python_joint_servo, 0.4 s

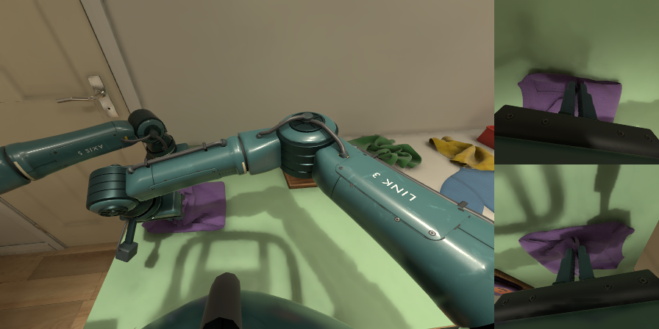R joints 91 -17 -99 82 71 -91 100, 399 149 844, 39 -12 -91, 2 99 -12, 8. L joints 84 39 -88 91 -99 75 53, 544 150 844, 20 -15 -97, -1 -99 15, 7. Torso joints 305. Base. Head -6 40. Camera 114 -8 1243, 76 -7 -65, -10 -100 0
right.servo_j([1.588, -0.290, -1.733, 1.432, 1.233, -1.597, 1.744])
right.gripper.move(0.008)
left.servo_j([1.467, 0.673, -1.532, 1.593, -1.729, 1.304, 0.934])
left.gripper.move(0.007)
torso.move(0.305)
base.move(0.000, 0.000, 0.000)
head.move(-0.098, 0.701)

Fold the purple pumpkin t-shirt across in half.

right.servo_j([1.565, -0.345, -1.747, 1.370, 1.194, -1.564, 1.749])
left.servo_j([1.438, 0.740, -1.519, 1.600, -1.711, 1.261, 0.864])
left.gripper.move(0.008)
head.move(-0.098, 0.702)
